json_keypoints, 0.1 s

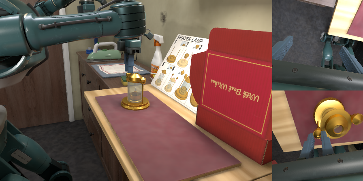R 463 36 149, -1 0 -100, 10 -99 0, 17. L 359 322 280, 0 0 -100, 0 -100 0, 110. Base. Camera 169 -777 363, 35 87 -33, 93 -37 2
{"right": {"points": [463.8, 35.9, 269.3, 461.0, 54.5, 149.3, 464.7, 17.5, 149.3]}, "left": {"points": [358.4, 322.5, 399.6, 358.6, 257.5, 279.7, 358.4, 387.5, 279.6]}, "base": [0.0, 0.0, 0.000]}

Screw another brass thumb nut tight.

{"right": {"points": [463.7, 36.3, 268.3, 452.3, 51.3, 148.3, 473.5, 20.8, 148.3]}, "left": {"points": [358.5, 322.5, 399.6, 358.7, 257.5, 279.6, 358.4, 387.5, 279.5]}, "base": [-0.1, -0.1, 0.000]}
